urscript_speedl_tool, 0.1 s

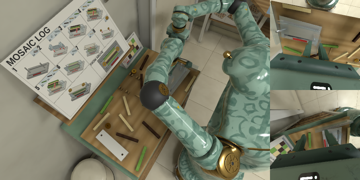R 171 830 747, 1 100 1, 79 0 -61, 64. L 109 816 531, 1 100 -1, -61 -1 -79, 23. Base. Camera 972, -6 87 49, 100 7 0

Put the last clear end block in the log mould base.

speedl(in_tool([0.000, 0.000, 0.000, 0.00, 0.00, 0.00]), a=5) # right
rq_move(108) # right
speedl(in_tool([0.001, -0.007, 0.006, 0.00, 0.00, 0.00]), a=5) # left
rq_move(220) # left
set_base([0.000, 0.000, 0.00])
